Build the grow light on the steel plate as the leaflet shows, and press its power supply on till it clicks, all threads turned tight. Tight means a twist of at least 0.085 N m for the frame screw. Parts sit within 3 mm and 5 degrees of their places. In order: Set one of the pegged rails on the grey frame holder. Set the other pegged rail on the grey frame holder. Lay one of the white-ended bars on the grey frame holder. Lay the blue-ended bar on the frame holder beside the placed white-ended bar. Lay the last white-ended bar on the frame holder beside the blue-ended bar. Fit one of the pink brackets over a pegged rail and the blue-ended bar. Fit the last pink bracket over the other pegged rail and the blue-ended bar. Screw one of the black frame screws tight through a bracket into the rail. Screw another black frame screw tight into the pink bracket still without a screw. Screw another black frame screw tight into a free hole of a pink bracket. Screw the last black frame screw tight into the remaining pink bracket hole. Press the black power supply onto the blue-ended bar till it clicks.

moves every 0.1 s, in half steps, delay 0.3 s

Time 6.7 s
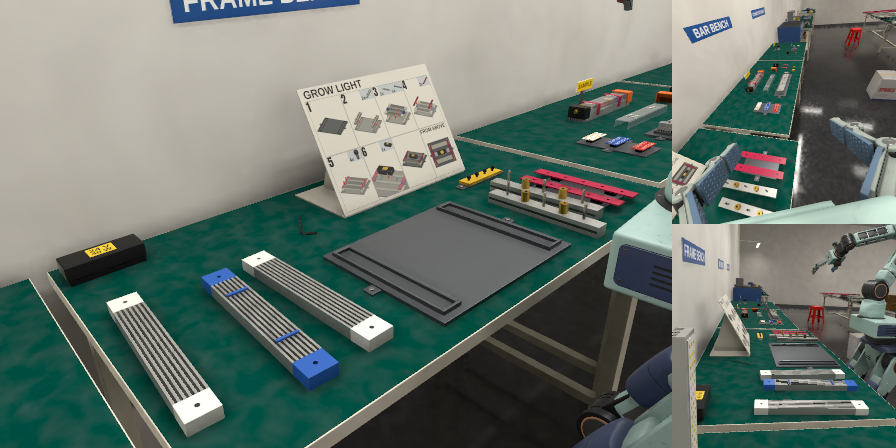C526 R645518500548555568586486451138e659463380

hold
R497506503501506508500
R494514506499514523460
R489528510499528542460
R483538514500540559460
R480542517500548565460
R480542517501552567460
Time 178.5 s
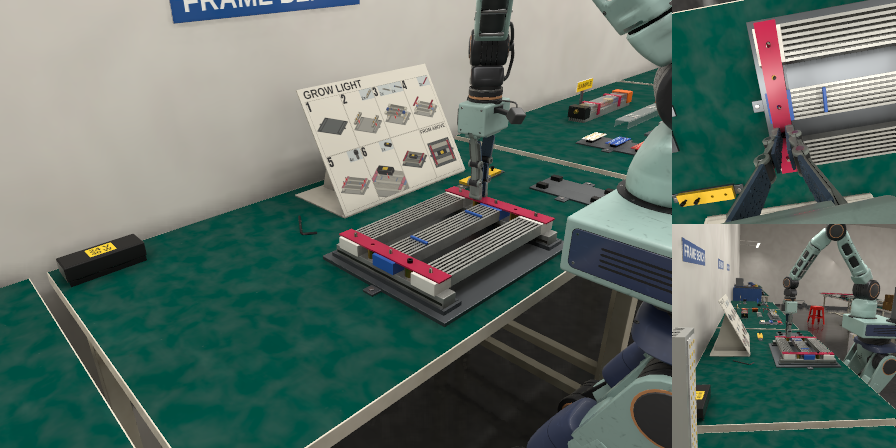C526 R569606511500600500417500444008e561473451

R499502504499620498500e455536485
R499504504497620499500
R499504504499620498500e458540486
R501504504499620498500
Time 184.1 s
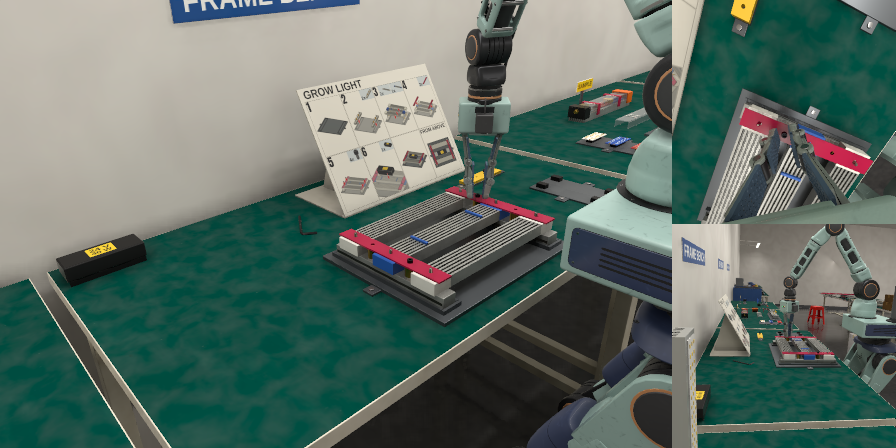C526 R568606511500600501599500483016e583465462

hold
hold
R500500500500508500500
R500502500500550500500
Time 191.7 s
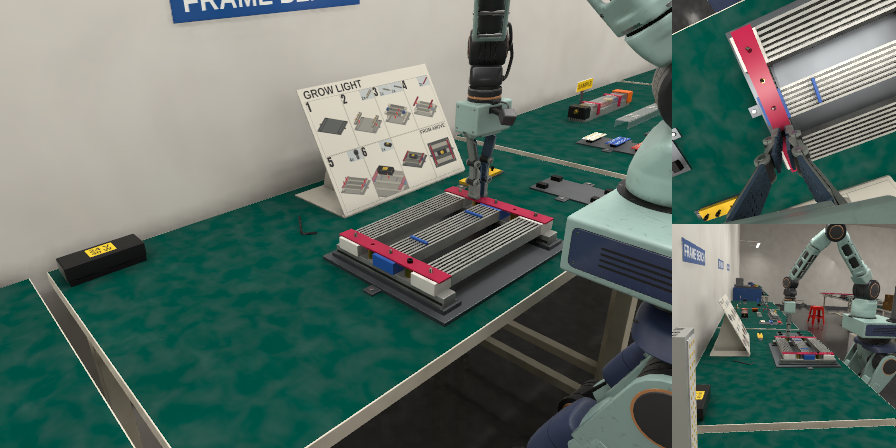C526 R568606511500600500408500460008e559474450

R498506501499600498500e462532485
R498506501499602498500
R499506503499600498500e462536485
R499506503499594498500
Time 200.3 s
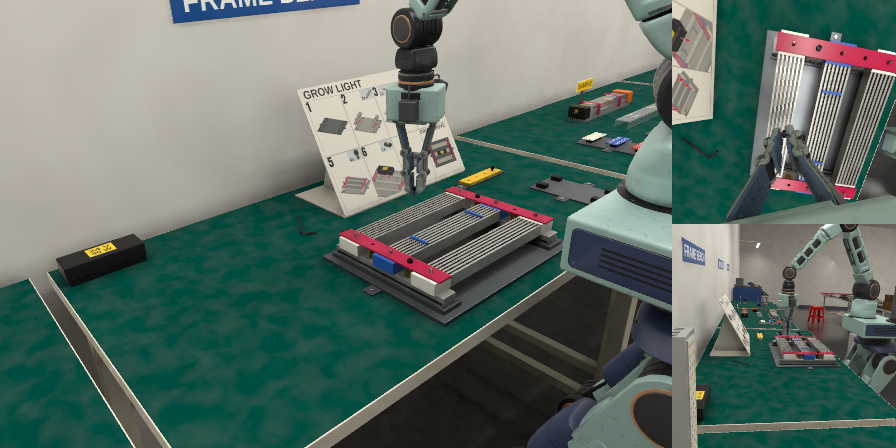C526 R529594489501600500597499476008e572463442

R446518423498416501500e475510487
R456534436498430501500
R473538462499456503500
R489532485499482503500
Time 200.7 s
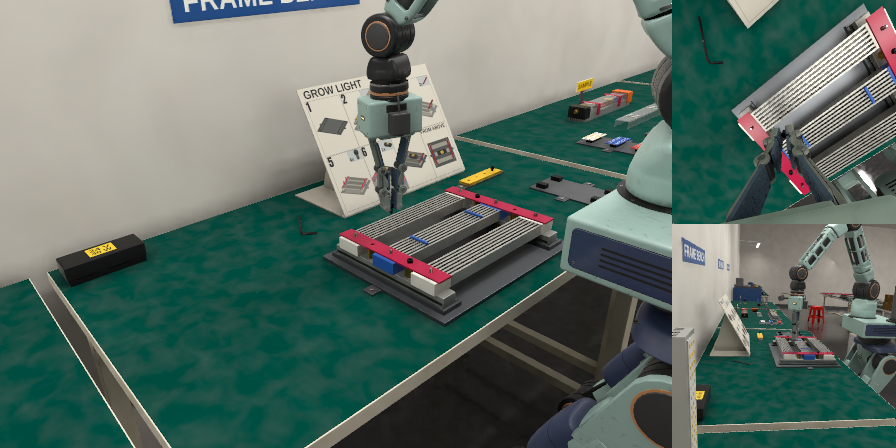C526 R515596467501600500585499553008e569463438

R499518496
hold
hold
hold
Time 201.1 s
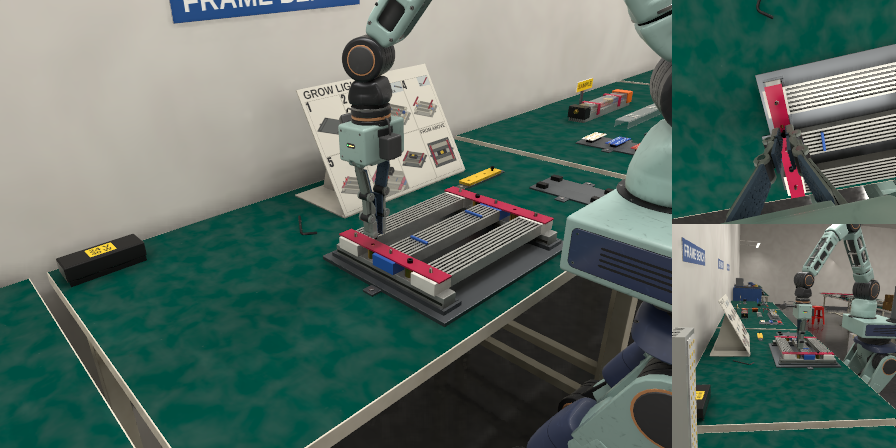C526 R511603462500600500572500570008e564466439

R496500501
R494502502
R493506504502500499500
R495510504
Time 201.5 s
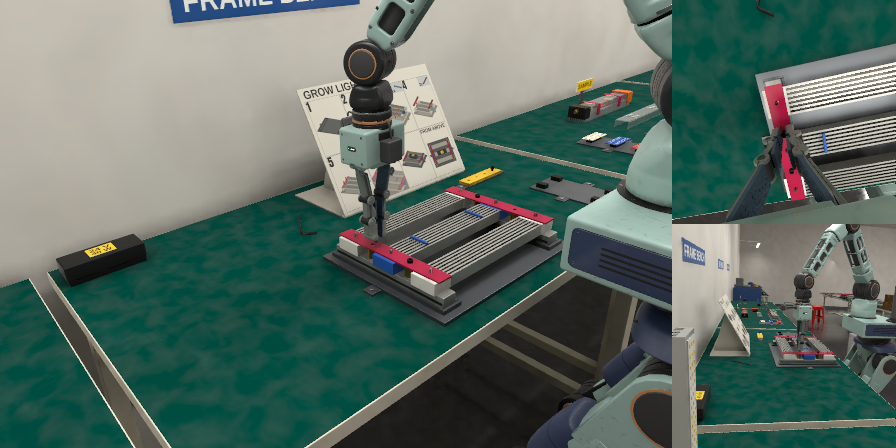C526 R511603462500600500572500569008e564466440

R496512501
R500510500
R500508500
R500508500
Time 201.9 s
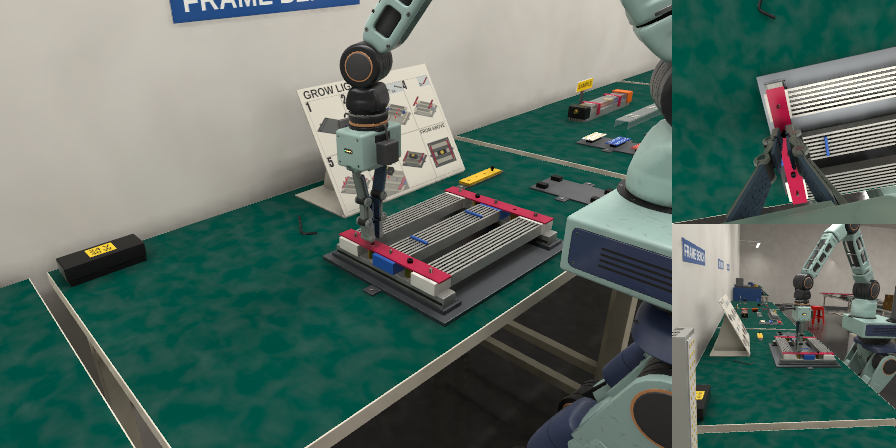C526 R510605462500600501572499569008e562468440

hold
hold
R501502502500550500500
R500502500502600499500
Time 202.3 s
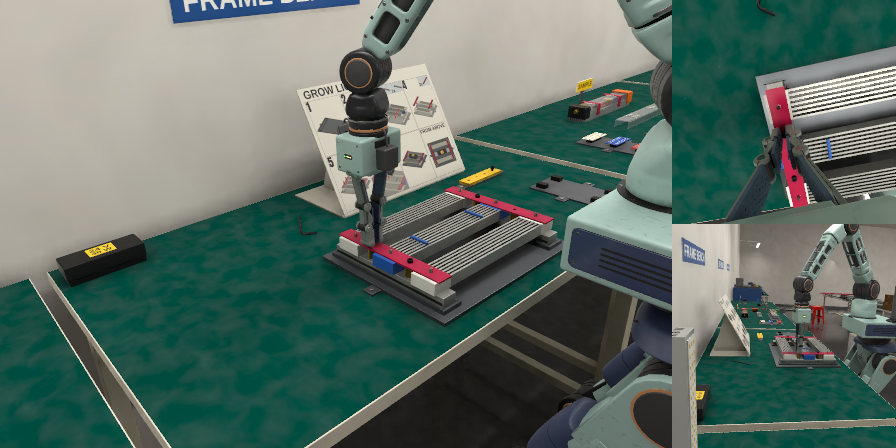C526 R510606462500600500572500569008e562468440

R500502500501616497500e481504460
R498502501501618497500
R498502501501618497500
R497502499501620497500e481510460
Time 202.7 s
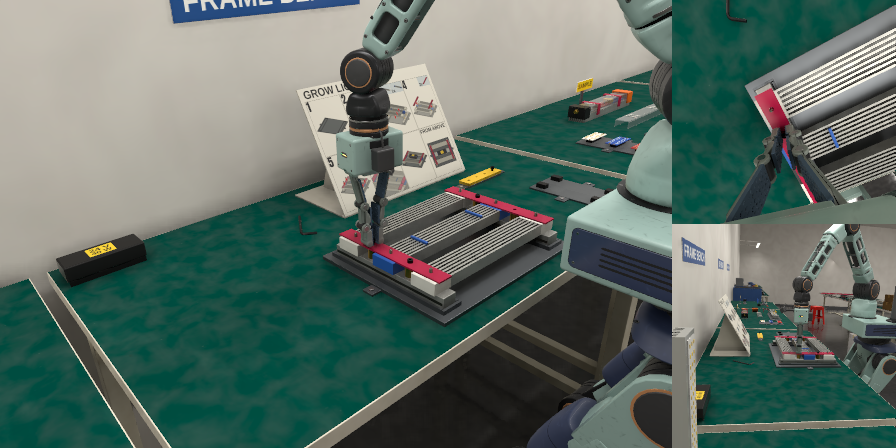C526 R510606462500600500598500517008e560469436

R497504499501618497500
R496504499501620497500
R496504499501620497500e480514458
R496504499501618497500
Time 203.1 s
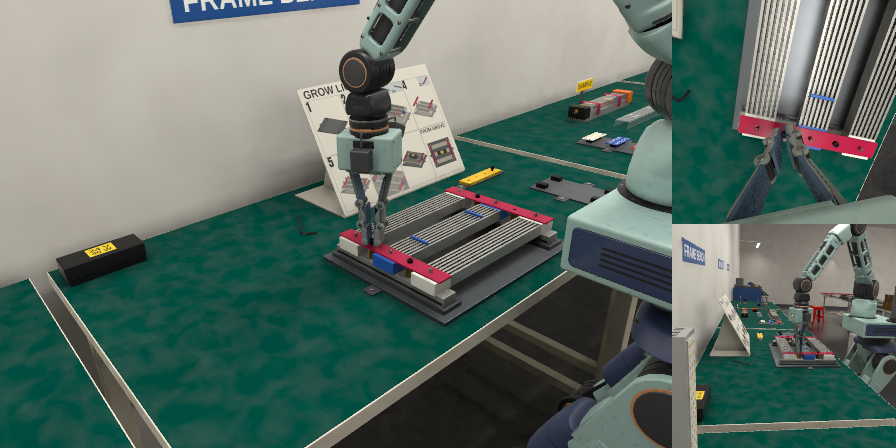C526 R510606462500600500575499434008e556470428

R494504502501620497500
R494504502502618499500e480520458
R494504502504620499500
R494504502503618497500
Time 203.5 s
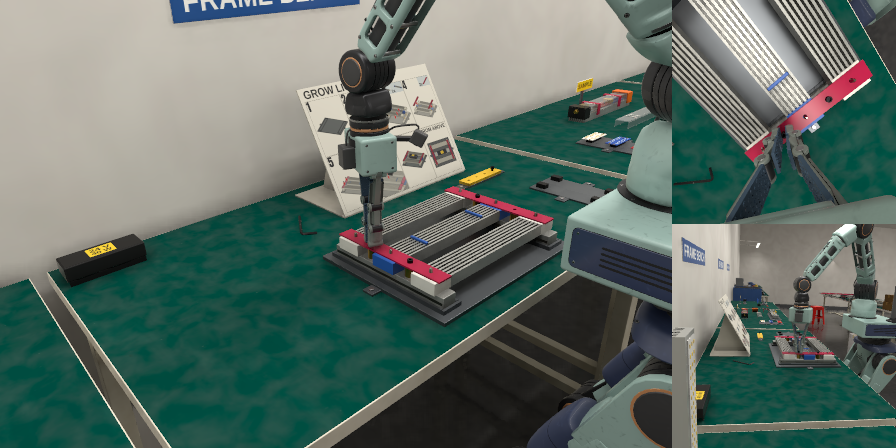C526 R510606462501600499496499400008e553473420

R495504504501620497500e481526460
R495504504502618499500
R495506504504618499500e480530458
R495506504501620497500
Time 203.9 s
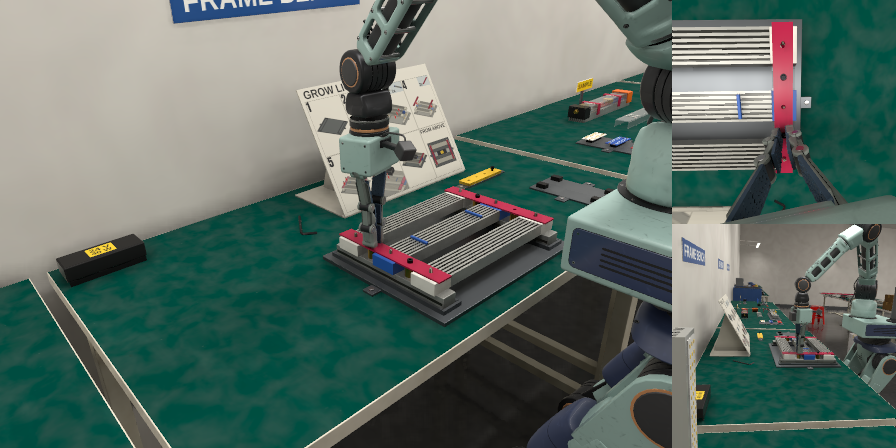C526 R510606462501600499426500433008e549477411

R496506506501620497500e480534458
R497506505503618497500
R497506505503618497500
R497506505503620497500e484538463
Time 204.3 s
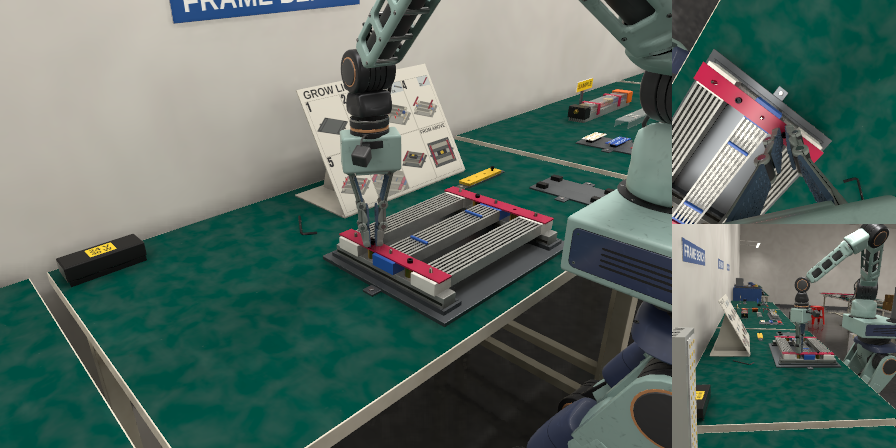C526 R510606462500600498401500516008e545483402

R497506505503620497500
R499506504503620497500e484542465
R499506504502620499500
R499506504501618497500e486540471
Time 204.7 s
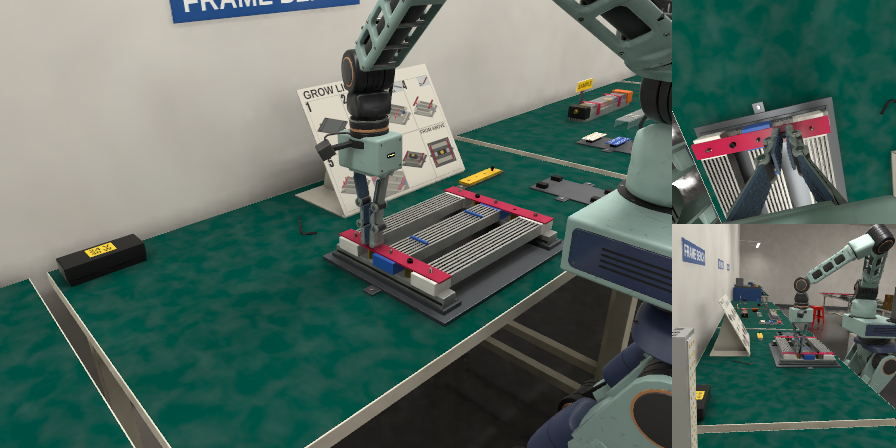C526 R510606462500600499461501592008e543491395

R499506504501618496500
R499506503503610495500
R499506503502570499500e493526483
R499506503502524499500
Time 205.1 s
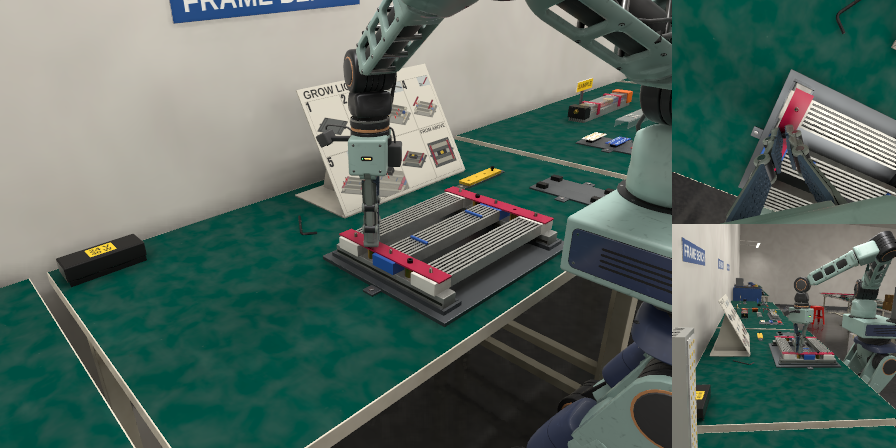C526 R510606462500600499537501593008e540498389

hold
hold
R499506503500500500510
hold
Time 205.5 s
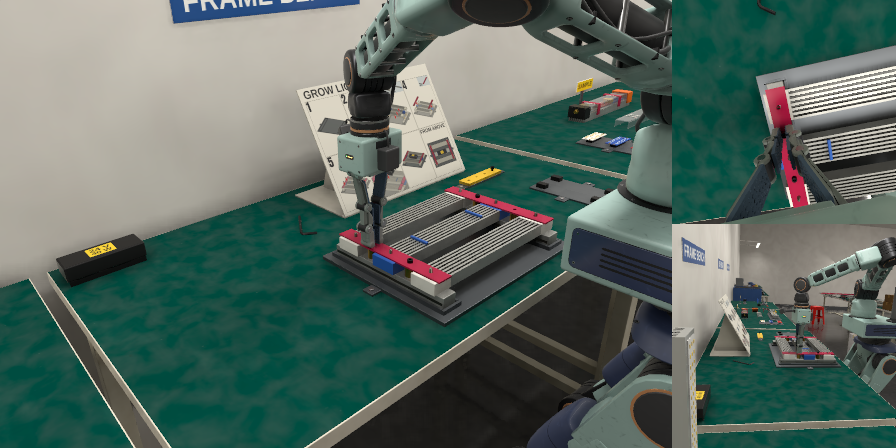C526 R510606462500600500572500569008e539502387

hold
hold
R500504500500490500500
R500500500501450502500
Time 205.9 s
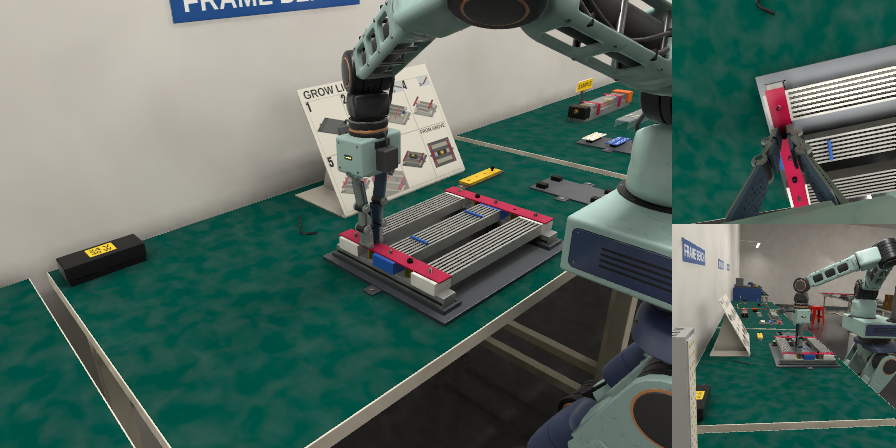C526 R510606462500600500572500569017e539502387

R502498499501406502500
R502498499500384500500e511466522
R500498500498380501500
R500498500499380503500e511466526
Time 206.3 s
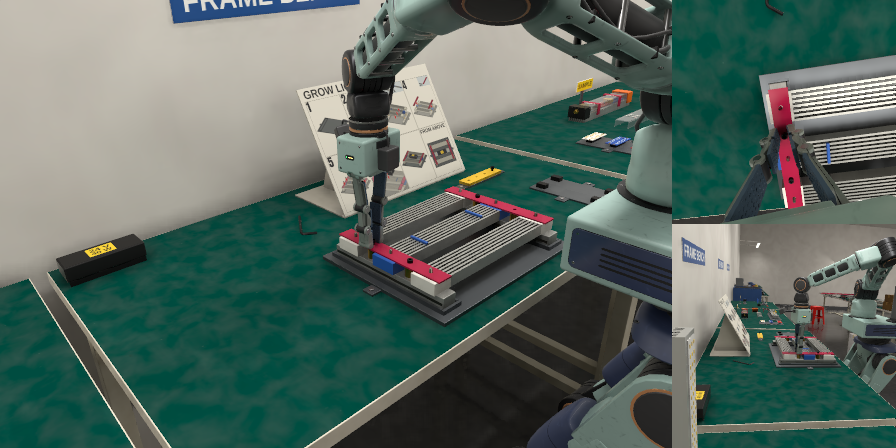C526 R510606463500600501543500590018e540498389

R500500500499380503500
R501500497501380502500
R500500500501380502500e516464530
R502500499499382503500
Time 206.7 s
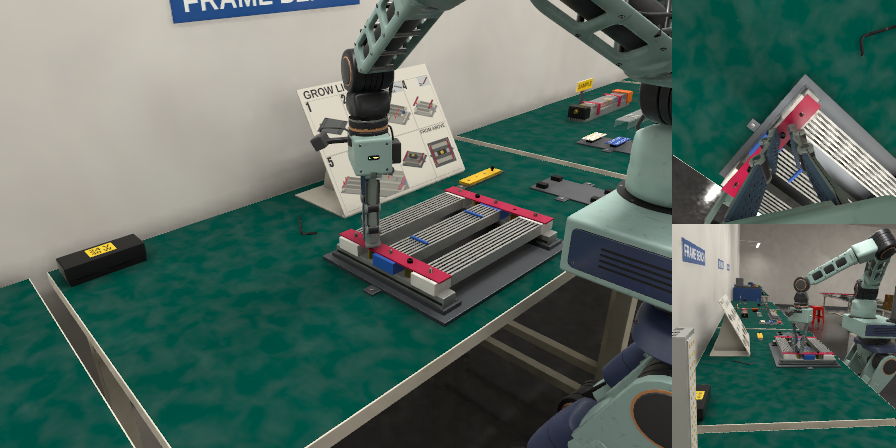C526 R510605463500600500467500594019e543490395

R500500500498380501500e514470536
R500498500501382502500
R500498500501382502500
R502500499499382503500e516474537
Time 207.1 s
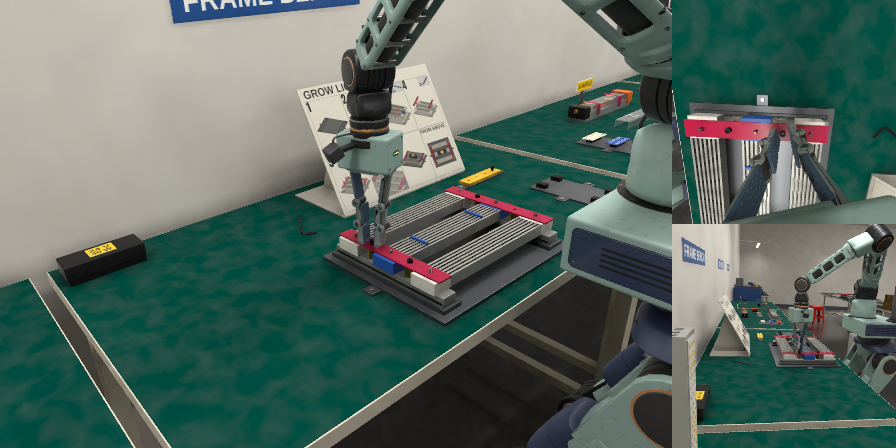C526 R510606463500600500405500532018e546483403

R500500500498382501500
R500500500500382500500
R500498500499382503500
R500498500499380503500e517480539
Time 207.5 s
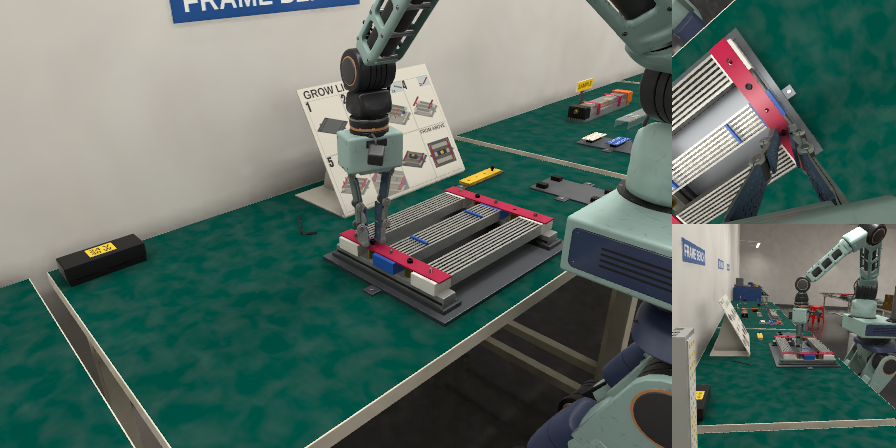C526 R510606463500600500423500437019e549477411

R500500500499382503500
R500500500500382500500
R501500502501382502500e515488533
R500500500499382503500
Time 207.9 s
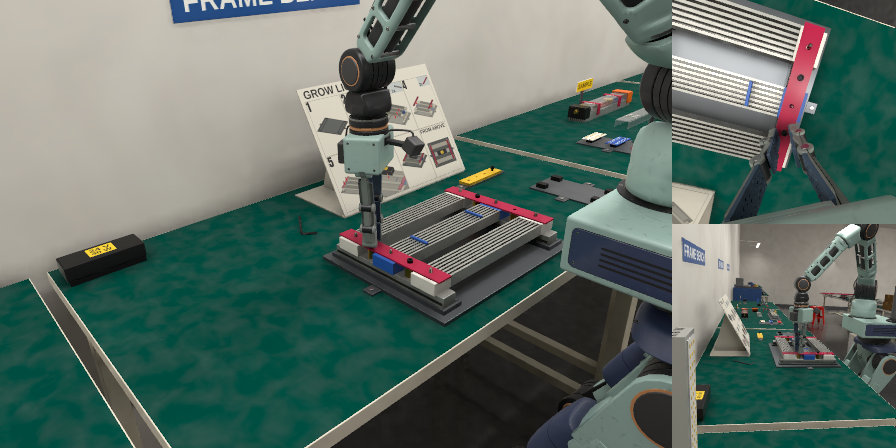C526 R510605463500600500490500400018e553472420

R500500500498382501500
R500498500498384501500
R500500500499382503500e517492532
R500500500499382503500
